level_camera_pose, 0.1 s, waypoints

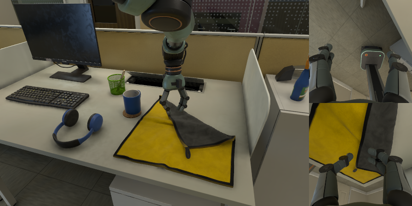R 67 428 657, 4 99 -14, 89 3 45, 35, tips 0 -26 146, 12 25 147, -12 25 146. L -893 370 516, 0 100 0, 89 0 45, 126, tips 0 75 145, 12 -74 147, -12 -74 147. Camera 1272, -2 52 86, 100 3 0
R517607414504599486589503545035t500500500i500500500m500500500 L277592379500600500589500545126t500500500i500500500m500500500

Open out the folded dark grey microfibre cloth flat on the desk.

R521608395505595469598502522035
